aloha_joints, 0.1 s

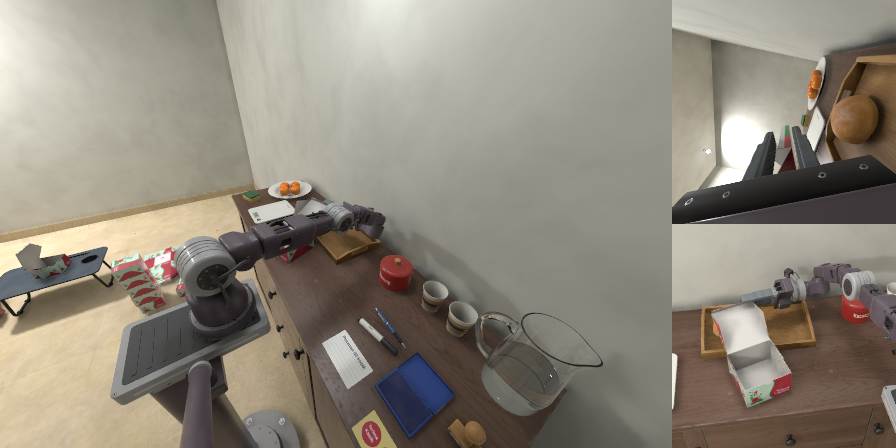R joints -12 93 6 28 86 89 124, 576 371 147, -21 98 4, 40 12 -91, 27. Camera 156 -384 607, 44 72 -54, 85 -52 0
[-0.203, 1.616, 0.112, 0.497, 1.503, 1.545, 2.169, 0.24]

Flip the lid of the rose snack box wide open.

[-0.201, 1.613, 0.113, 0.512, 1.502, 1.550, 2.165, 0.24]
